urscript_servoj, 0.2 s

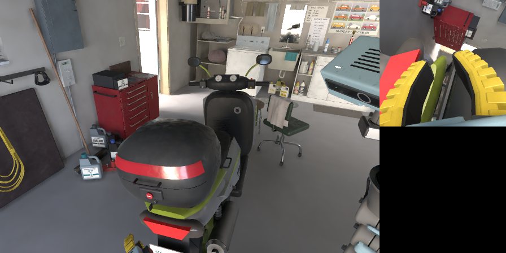R joints -60 10 24 18 -30 -30 -48, 799 111 884, 74 -60 -32, 53 23 81, 29. Torso joints 166. Base. Camera 392 513 1659, 37 -80 -47, -90 -43 2
servoj([-1.0547, 0.1741, 0.4106, 0.3088, -0.5166, -0.5253, -0.8373])
rq_move(175)
set_torso([0.166])
set_base([0.000, 0.000, 0.0000])

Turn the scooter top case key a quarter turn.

servoj([-1.0998, 0.2219, 0.4262, 0.2677, -0.5082, -0.5367, -0.9881])
rq_move(177)
set_base([0.000, 0.000, -0.0001])
